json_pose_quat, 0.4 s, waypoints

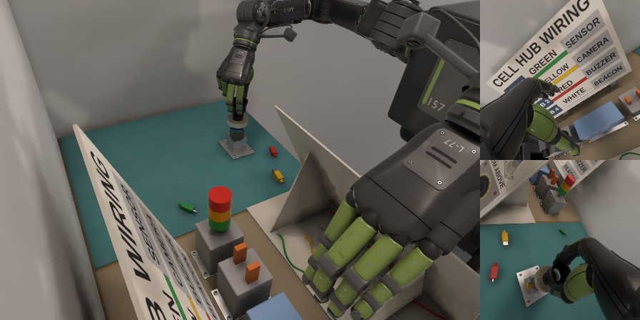R 329 -396 140, 1 0 -100, 77 64 1, 28, tips 15 23 124, 24 66 125, 6 67 125, -10 43 56, -22 42 51. L 518 149 323, 0 0 -100, -100 0 0, 96, tips 15 12 123, 21 -106 124, 4 -106 125, -13 -107 122, -28 -104 102. Base. Camera 729 247 588, -42 -65 -64, -86 50 6
{"right": {"position": [0.329, -0.396, 0.140], "rotation": [0.004, 0.427, 0.904, 0.004], "gripper": 0.028, "thumb": [0.015, 0.023, 0.124], "index": [0.024, 0.066, 0.125], "middle": [0.006, 0.067, 0.125], "ring": [-0.010, 0.043, 0.056], "little": [-0.022, 0.042, 0.051]}, "left": {"position": [0.518, 0.149, 0.323], "rotation": [0.000, 0.707, -0.707, -0.001], "gripper": 0.096, "thumb": [0.015, 0.012, 0.123], "index": [0.021, -0.106, 0.124], "middle": [0.004, -0.106, 0.125], "ring": [-0.013, -0.107, 0.122], "little": [-0.028, -0.104, 0.102]}, "base": [0.000, 0.000, 0.000]}

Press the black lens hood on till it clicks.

{"right": {"position": [0.328, -0.397, 0.138], "rotation": [-0.001, 0.427, 0.904, 0.005], "gripper": 0.014, "thumb": [0.017, 0.039, 0.120], "index": [0.023, 0.057, 0.123], "middle": [0.006, 0.058, 0.122], "little": [-0.021, 0.041, 0.052]}, "left": {"position": [0.519, 0.149, 0.323], "rotation": [0.001, 0.707, -0.707, 0.000]}}
